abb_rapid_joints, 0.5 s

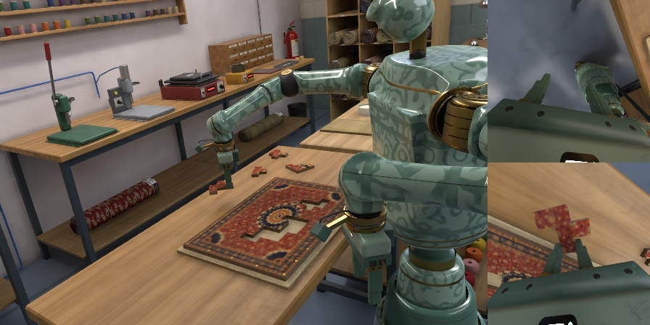R joints 97 43 -108 75 120 -86 55, 560 -321 938, 1 0 -100, 1 -100 0, 26. L joints 102 89 -99 129 -125 107 6, 331 392 1014, -1 0 -100, 0 -100 0, 69. Torso joints 354. Base. Camera 544 1003 1511, -3 -93 -36, -99 8 -12
T_ROB_R: MoveAbsJ [96.7,43.4,-107.9,74.6,120.1,-86.4,54.9], vmax, fine, tool0;
T_ROB_R: g_MoveTo 25.7;
T_ROB_L: MoveAbsJ [102.4,89.1,-98.8,128.7,-125.1,107.0,5.6], vmax, fine, tool0;
T_ROB_L: g_MoveTo 68.7;
Set_torso [354.3];
Set_base [0.0,0.0,0.0];

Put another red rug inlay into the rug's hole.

T_ROB_R: MoveAbsJ [95.6,51.4,-104.3,97.9,114.6,-89.7,30.0], vmax, fine, tool0;
T_ROB_R: g_MoveTo 0.7;
T_ROB_L: MoveAbsJ [102.4,89.1,-98.8,128.8,-125.2,107.0,5.6], vmax, fine, tool0;
Set_base [0.0,-0.2,0.0];
